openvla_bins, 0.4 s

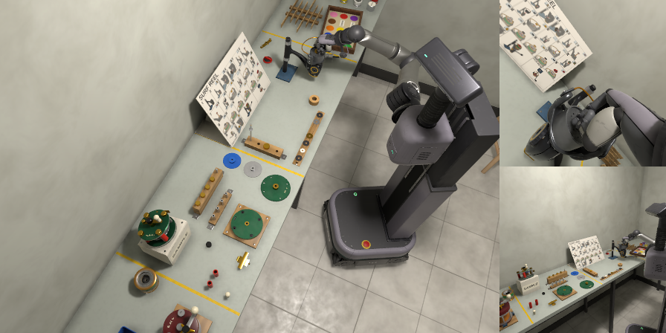R 306 -510 1799, -22 40 89, -88 -48 0, 0, tips 17 37 67, 16 33 102, 5 37 63, -9 34 56. Base. Camera 1515, 0 -50 -87

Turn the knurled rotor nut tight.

134 113 137 128 128 128 0 128 128 128 128 130 129 128 128 128 128 128 128 128 128 128
